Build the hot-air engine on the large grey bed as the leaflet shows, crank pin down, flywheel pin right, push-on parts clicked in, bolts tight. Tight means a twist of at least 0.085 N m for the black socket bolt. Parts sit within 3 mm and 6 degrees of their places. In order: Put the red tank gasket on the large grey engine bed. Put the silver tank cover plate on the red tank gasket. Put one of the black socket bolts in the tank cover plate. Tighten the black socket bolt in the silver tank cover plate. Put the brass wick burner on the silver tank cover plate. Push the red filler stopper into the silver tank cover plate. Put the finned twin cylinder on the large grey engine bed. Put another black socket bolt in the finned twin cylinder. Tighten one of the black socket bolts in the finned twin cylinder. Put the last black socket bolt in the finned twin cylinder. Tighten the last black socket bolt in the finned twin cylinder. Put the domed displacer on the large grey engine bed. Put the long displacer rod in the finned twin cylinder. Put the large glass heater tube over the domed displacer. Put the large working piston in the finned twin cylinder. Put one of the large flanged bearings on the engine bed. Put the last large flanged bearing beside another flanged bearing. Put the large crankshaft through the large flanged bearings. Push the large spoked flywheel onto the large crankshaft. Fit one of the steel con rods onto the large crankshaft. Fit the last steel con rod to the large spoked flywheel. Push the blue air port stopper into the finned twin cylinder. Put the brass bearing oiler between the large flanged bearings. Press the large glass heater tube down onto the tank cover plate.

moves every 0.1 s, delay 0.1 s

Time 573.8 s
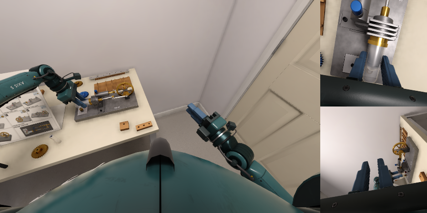C550 R533591323442492581498600508017e605602216 L405626357528595510532501405029e386556278 E500550

L496498499499500505500e500494504
L497499499499500504500
L499499500
hold
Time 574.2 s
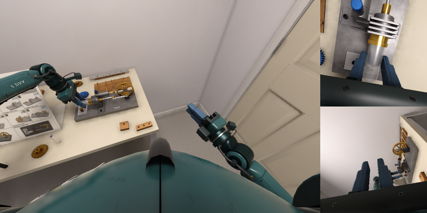C550 R533591323442492581498600508017e605602216 L404625356524597509532501405029e386554278 E500550

hold
hold
hold
L501500500
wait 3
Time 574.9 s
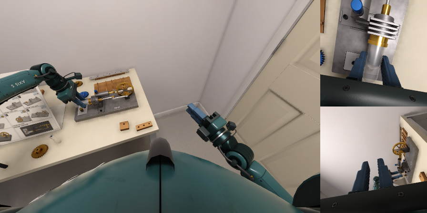C550 R533591323442492581498600508017e605602216 L404625356524597509532501405029e386554278 E500550

hold
L501500499
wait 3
L503500501
L506500502
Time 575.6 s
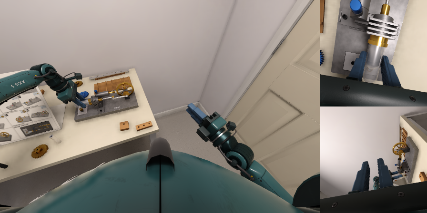C550 R533591323442492581498600508017e605602216 L404625356524597509532501405029e386554278 E500550

L508500502
L509500503
L509501503
L509501503
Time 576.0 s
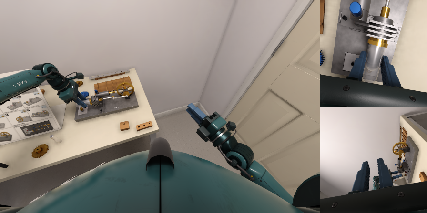C550 R533591324442492581498600508017e605602217 L405625357523597509532501405029e387554279 E500550

hold
hold
L512501504
L515501505
L516501505
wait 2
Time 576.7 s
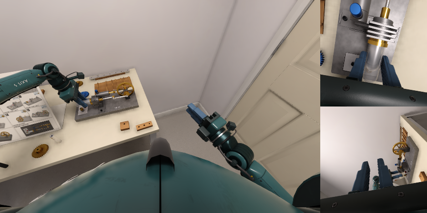C550 R533591324442492581498600508017e606602217 L406625357522597509532501405029e387554280 E500550

L510501503
L506501501
L501501500
L498501499
L498501499
